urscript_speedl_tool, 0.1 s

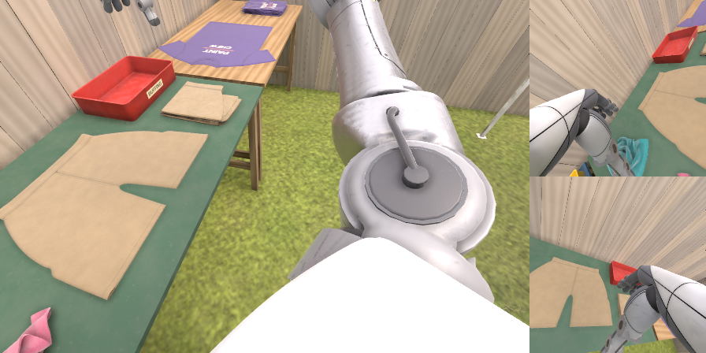R -230 130 488, 0 100 0, -75 0 66, 104, tips 9 -10 133, 25 112 135, 7 113 135, -11 113 131. L -577 212 152, 0 100 0, 75 0 -66, 104, tips 9 10 133, 25 -112 135, 6 -113 135, -11 -113 131. Base. Head -49 49. Camera 645, 0 75 66, 100 0 0

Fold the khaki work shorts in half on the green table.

speedl(in_tool([0.000, 0.000, 0.000, 0.00, 0.00, 0.00]), a=5) # right
rq_move(0) # right
set_thumb([0.000, 0.000, 0.000]) # right
set_index([0.000, 0.000, 0.000]) # right
set_middle([0.000, 0.000, 0.000]) # right
set_ring([0.000, 0.000, 0.000]) # right
speedl(in_tool([0.000, 0.000, 0.000, 0.00, 0.00, 0.00]), a=5) # left
rq_move(0) # left
set_thumb([0.000, 0.000, 0.000]) # left
set_index([0.000, 0.000, 0.000]) # left
set_middle([0.000, 0.000, 0.000]) # left
set_ring([0.000, 0.000, 0.000]) # left
set_base([0.207, -0.244, -0.05])
set_head([0.00, 0.00])
